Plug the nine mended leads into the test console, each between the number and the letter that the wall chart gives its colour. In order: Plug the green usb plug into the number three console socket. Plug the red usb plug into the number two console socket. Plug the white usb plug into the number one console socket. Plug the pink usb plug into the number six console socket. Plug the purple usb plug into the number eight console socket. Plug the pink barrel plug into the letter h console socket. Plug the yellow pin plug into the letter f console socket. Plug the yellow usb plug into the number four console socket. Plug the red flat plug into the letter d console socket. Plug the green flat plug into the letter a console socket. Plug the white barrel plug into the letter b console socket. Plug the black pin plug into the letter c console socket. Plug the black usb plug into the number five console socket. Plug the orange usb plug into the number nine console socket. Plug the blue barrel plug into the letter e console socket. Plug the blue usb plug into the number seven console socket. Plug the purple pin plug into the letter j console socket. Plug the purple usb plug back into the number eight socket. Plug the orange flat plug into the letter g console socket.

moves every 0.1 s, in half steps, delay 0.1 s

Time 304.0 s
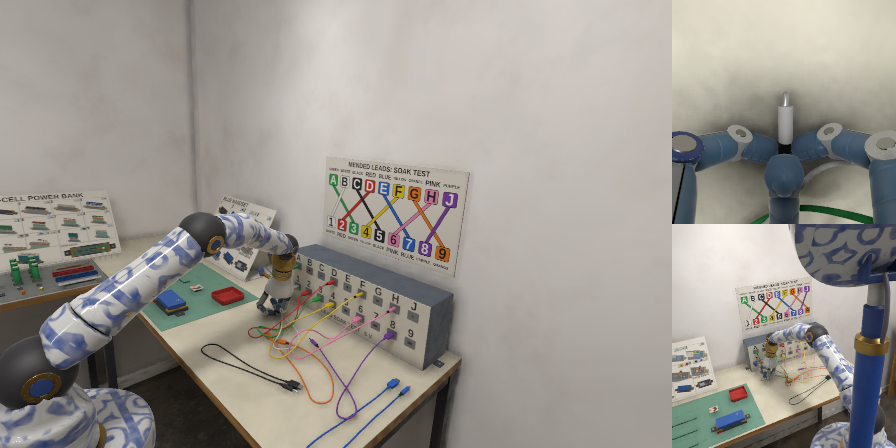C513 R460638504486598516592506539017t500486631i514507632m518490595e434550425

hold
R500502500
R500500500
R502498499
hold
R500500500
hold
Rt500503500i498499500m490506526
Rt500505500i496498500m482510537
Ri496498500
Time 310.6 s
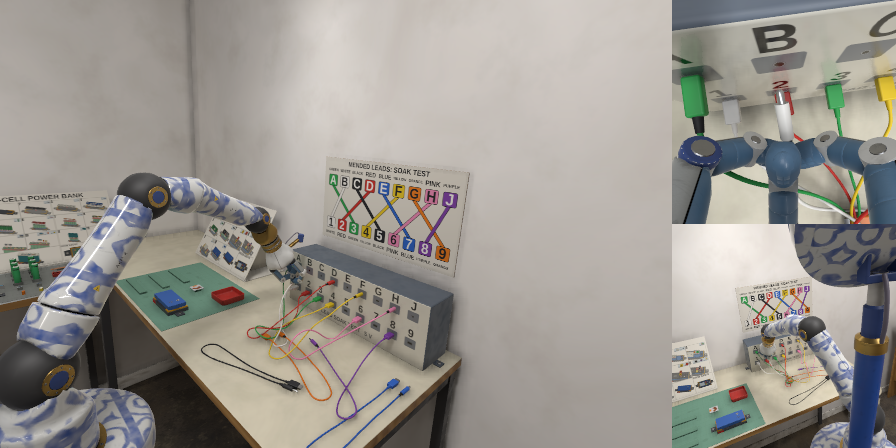C513 R474610508541586531519525405009t500496632i507509632m519489604e407531423

hold
R500500500
hold
R500500500
R507504502
R513508506
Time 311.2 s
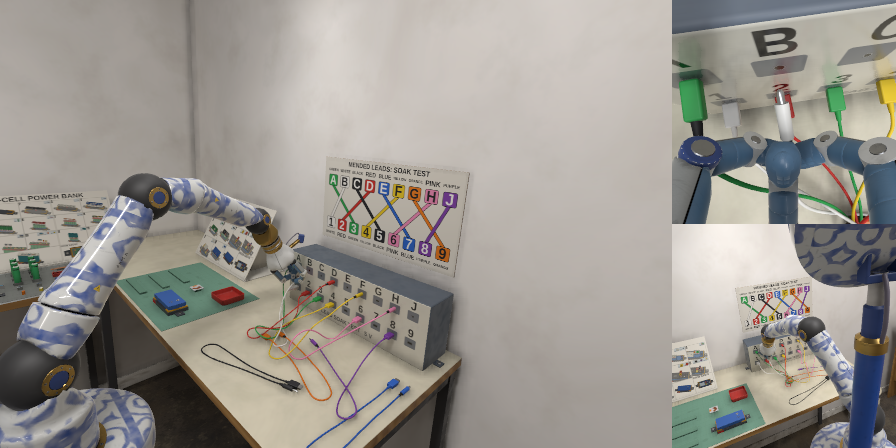C513 R475611509541585532519526405009t500496632i507509632m519489604e408532424

R511506507
R508502505
R506498504
R506498504
R504496505
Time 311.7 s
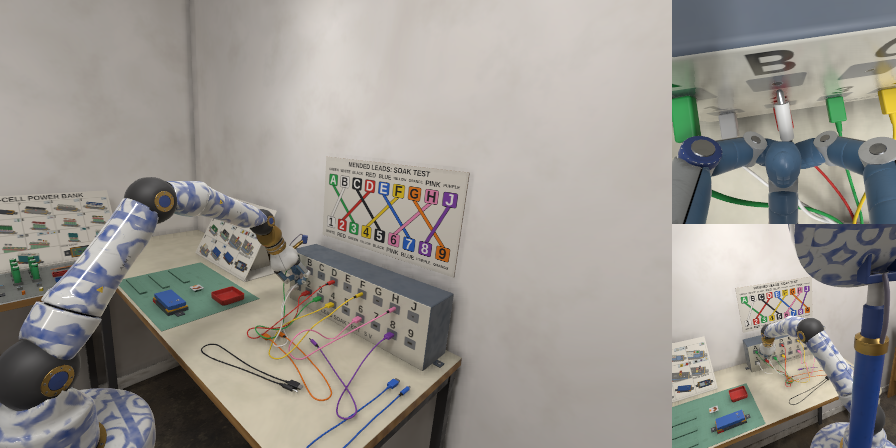C513 R477611510541586532519526405009t500496632i507509632m519489604e409533425

R503494503
R503492503
R503490503
R503488503501500497500
R501486502503500497500
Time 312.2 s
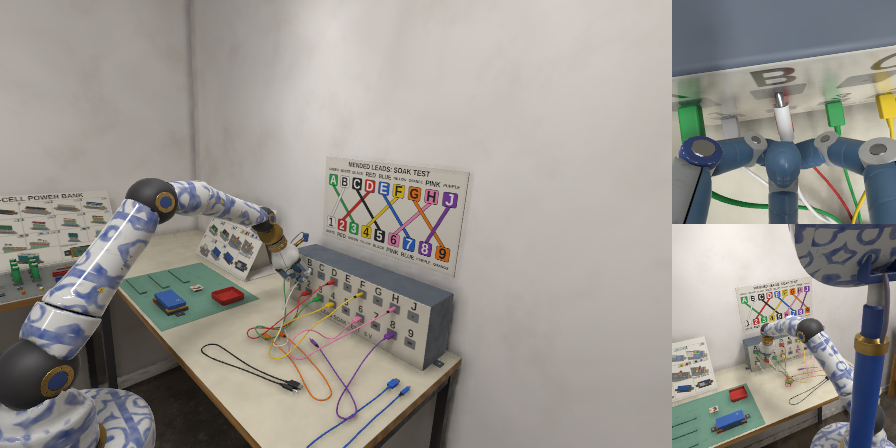C513 R478610511541585532519526405009t500497632i507510632m519489604e409533425

R501482504504500494500
R504482505504500494500m500501496
R505480507504500494500
R507480508504500494500
R507486508m499500496
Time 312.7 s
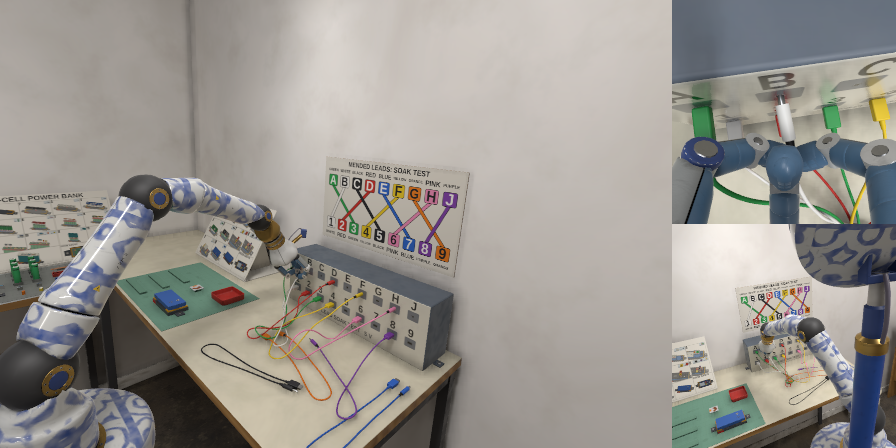C513 R478606511545582534520528406008t500498632i506511631m519490600e407532424

Rt500503497i494491495
R507498506502500499500m499500496
hold
hold
hold
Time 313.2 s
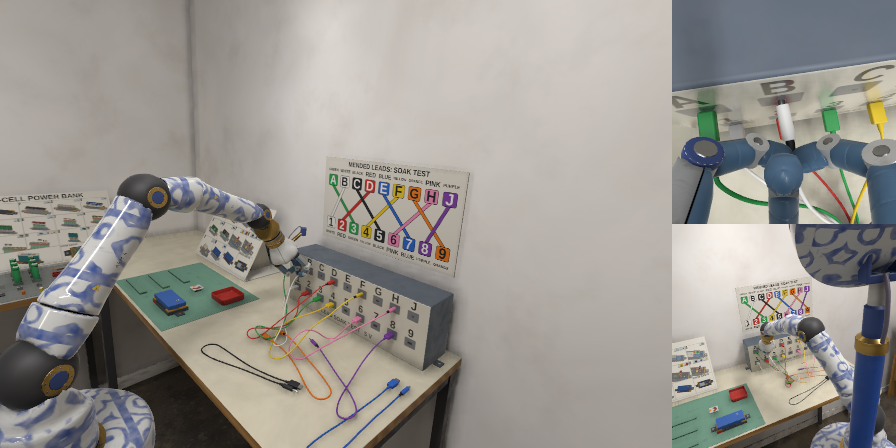C513 R478605511545582535520529406008t500498631i506511630m518490596e407532424

hold
R511496511
R515496518e517512506
R515496518
R514496514
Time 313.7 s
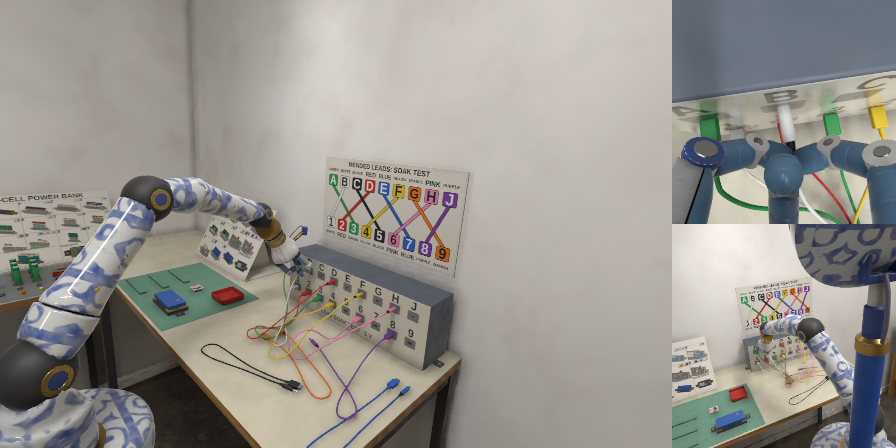C513 R479605513545582535520528406008t500499631i506512629m518490596e408533425

R518496515
R518496515
R518498513
R515500511
R511502507
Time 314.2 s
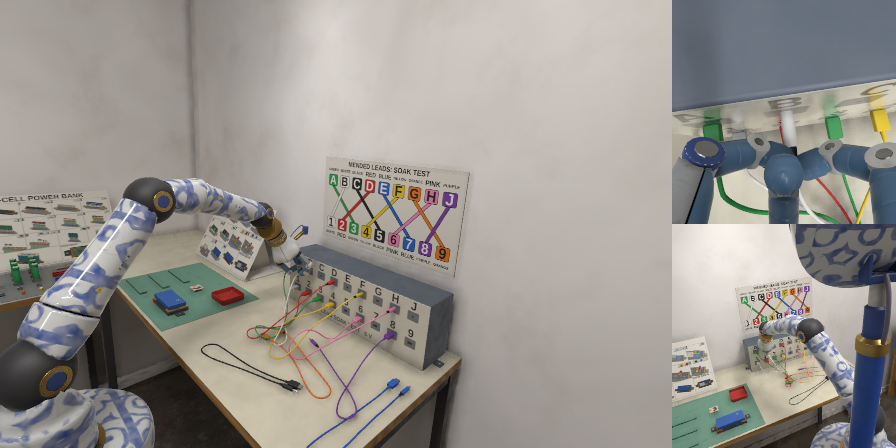C513 R479605513545582535520529406008t500499631i504514627m518490596e409533425

R505502502i497491500
Rt500502499i498493500
Rt500503498i498493499
hold
hold
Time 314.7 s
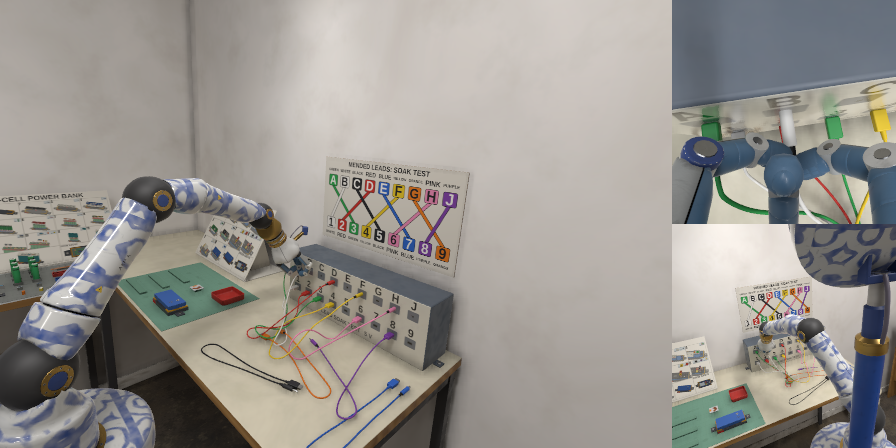C513 R479605513545582535520529406008t500498632i504513627m518490596e409533425

Rt500485510i505503502
Rt500492504
Rt500494501i511499506
Rt500494501i511499506
Rt500494501i506496504
